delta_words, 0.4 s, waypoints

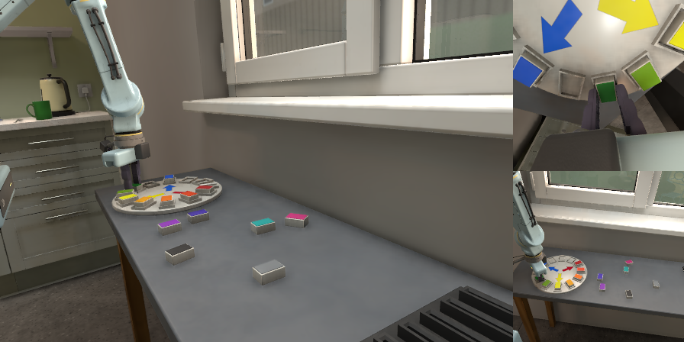R -311 211 832, 0 100 0, -31 0 -95, 23. Camera 245, -2 24 97, 100 7 0

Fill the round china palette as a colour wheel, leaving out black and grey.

R right 0 open 15
